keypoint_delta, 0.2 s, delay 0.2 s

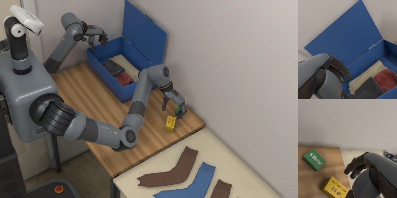R 200 1343 1288, -15 99 -8, 97 13 -22, 57, tips 17 10 124, 27 84 125, 6 84 124, -16 84 121. L -161 1210 1578, 13 99 10, -77 17 -61, 34, tips 17 -21 123, 26 -72 125, 6 -72 124, -15 -72 121. Base. Camera 2242, 5 70 71, 100 -7 0

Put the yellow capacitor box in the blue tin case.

R505535499496500501505502501t500500500i500500500m500501500r500500500 L500500500497501497504499503t500500500i500500500r500500500 B500500500
